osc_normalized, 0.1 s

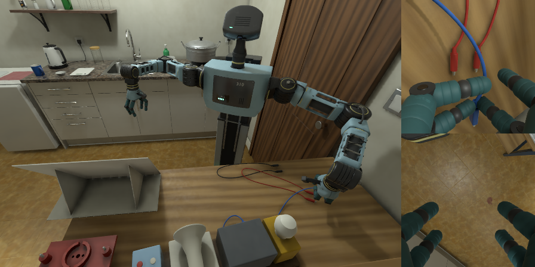R 236 -500 172, 0 -1 -100, 98 -22 0, 64, tips 19 -40 131, 19 40 131, -19 40 131, -19 -39 131. L 356 456 67, -39 9 -91, -92 -1 39, 11, tips 19 40 131, 19 13 111, -19 1 124, -19 17 131. Base. Camera 938 155 697, -74 -28 -61, -37 93 2

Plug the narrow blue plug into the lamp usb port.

[0.000, 0.000, 0.000, 0.000, 0.000, 0.000, -0.14, 0.000, 0.000, 0.000, 0.000, 0.000, 0.000, 0.000, 0.000, 0.000, 0.000, 0.000, 0.000, -0.042, -0.088, 0.020, 0.007, -0.012, -0.116, 0.82, 0.000, 0.000, 0.000, 0.000, 0.000, 0.000, 0.000, 0.000, 0.000, 0.000, 0.000, 0.000, 0.000, 0.000, 0.000]
